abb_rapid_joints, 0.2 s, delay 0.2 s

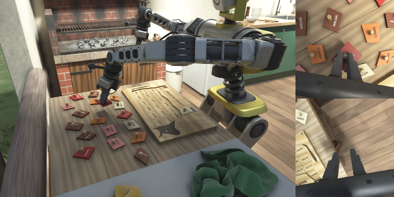R joints 137 104 -115 127 -94 101 33, 315 -422 171, 24 -4 -97, -15 -99 0, 25. L joints 97 -1 -111 65 -86 55 31, 555 -85 69, 31 -22 -93, -59 -81 -1, 11. Torso joints 393. Base. Camera 613 746 498, -26 -84 -47, -95 30 0
T_ROB_R: MoveAbsJ [137.1,103.9,-115.4,127.3,-94.0,101.1,32.6], vmax, fine, tool0;
T_ROB_R: g_MoveTo 25.4;
T_ROB_L: MoveAbsJ [97.0,-0.9,-111.0,65.2,-86.3,54.9,31.4], vmax, fine, tool0;
T_ROB_L: g_MoveTo 10.7;
Set_torso [392.7];
Set_base [0.0,0.0,0.0];

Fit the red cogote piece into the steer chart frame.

T_ROB_R: MoveAbsJ [137.0,104.0,-115.5,127.3,-94.0,101.0,32.5], vmax, fine, tool0;
T_ROB_L: MoveAbsJ [104.7,14.9,-114.4,94.7,-90.3,50.9,36.6], vmax, fine, tool0;
T_ROB_L: g_MoveTo 7.6;
Set_base [-0.1,0.0,0.0];
